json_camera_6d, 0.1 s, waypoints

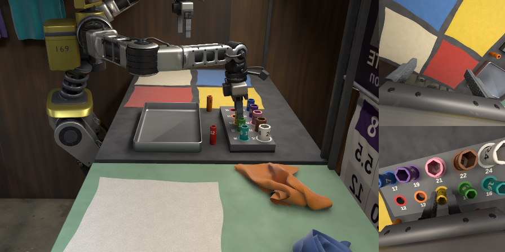R 162 -34 1155, 13 90 42, 4 42 -91, 21. L -24 -385 1460, -1 91 42, 27 41 -87, 110. Base. Camera 507, 1 -91 -42
{"right": {"position": [0.162, -0.034, 1.155], "rotation": [0.991, -0.131, -0.017, 0.039, 0.419, -0.907], "gripper": 0.021}, "left": {"position": [-0.024, -0.385, 1.460], "rotation": [0.961, -0.104, 0.255, 0.275, 0.406, -0.872], "gripper": 0.110}, "base": [0.000, 0.000, 0.000]}

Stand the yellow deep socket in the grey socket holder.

{"right": {"position": [0.162, -0.032, 1.157], "rotation": [0.991, -0.131, -0.017, 0.040, 0.420, -0.907], "gripper": 0.000}, "left": {"position": [-0.023, -0.385, 1.459], "rotation": [0.961, -0.104, 0.255, 0.275, 0.406, -0.872], "gripper": 0.110}, "base": [0.000, 0.000, 0.000]}
